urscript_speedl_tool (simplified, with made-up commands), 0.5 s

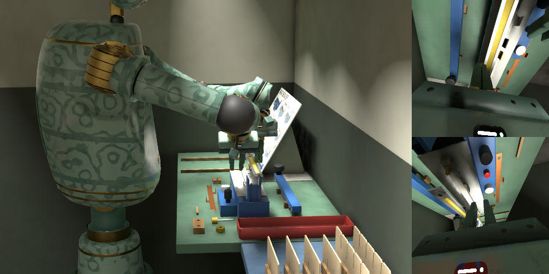R 84 476 1790, -2 85 52, -100 0 -4, 16. L 157 479 1885, 0 100 1, -100 0 -4, 1. Base. Camera 1425, 0 21 98, 100 1 0

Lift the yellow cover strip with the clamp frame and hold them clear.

right: speedl(in_tool([0.004, 0.010, -0.008, 0.00, -0.31, 0.00]), a=5)
right: rq_move(219)
left: speedl(in_tool([0.033, 0.041, 0.012, 0.00, 0.00, 0.00]), a=5)
left: rq_move(254)
set_base([0.000, 0.000, 0.000])
